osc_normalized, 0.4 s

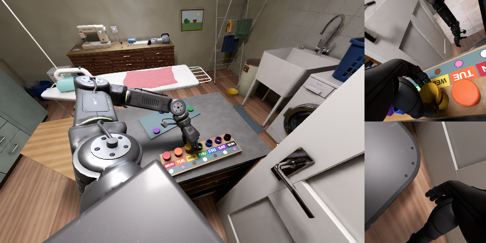R 41 -260 356, -49 -8 -87, 87 -2 -49, 81, tips 13 -10 103, 18 89 104, 3 90 105, -11 90 102, -24 88 86. L 338 272 857, 0 0 -100, -3 100 0, 34, tips 13 -15 104, 20 -61 106, 5 -63 105, -8 -36 47, -18 -35 43. Base. Head 48 47. Camera 104 61 1362, 46 51 -73, 74 -67 0

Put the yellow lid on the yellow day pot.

[0.000, 0.000, 0.000, 0.000, 0.000, 0.000, -1.00, 0.000, 0.000, 0.000, 0.000, 0.000, 0.000, 0.000, 0.000, 0.000, 0.000, 0.000, 0.000, 0.000, 0.000, 0.000, 0.001, 0.000, -0.093, 0.000, 0.000, 0.000, 0.51, 0.008, -0.004, -0.003, 0.000, 0.000, 0.000, 0.000, 0.000, 0.000, 0.000, 0.000, 0.000, 0.000, 0.000, 0.000, 0.000, 0.000, 0.000, 0.000, 0.000]
